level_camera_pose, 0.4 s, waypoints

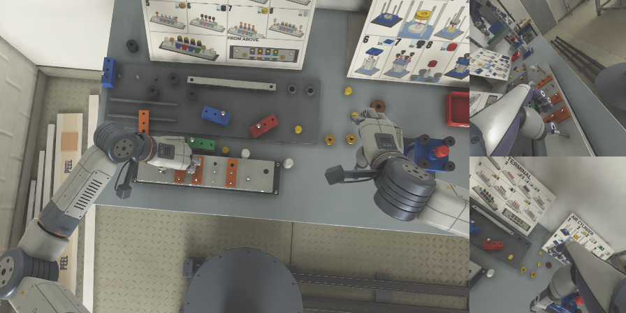R 262 814 150, 0 100 0, 8 0 100, 96, tips 15 -12 123, 21 106 124, 4 106 125, -13 107 122, -28 104 102. L -124 1017 135, 4 100 -4, -100 4 4, 25, tips 15 -27 125, 23 -67 126, 6 -67 125, -10 -40 66, -21 -39 59. Camera 1078, 1 99 16, 100 -1 0
R565704287500600500508500600096t500500500i500500500m500500500r500500500l500500500 L469754284504600496400504504025t500500500i500500500m500500500r500500500l500500500

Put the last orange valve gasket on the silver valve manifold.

R565703287 L466741286504600500404503472034t500505500i500495500m500496500
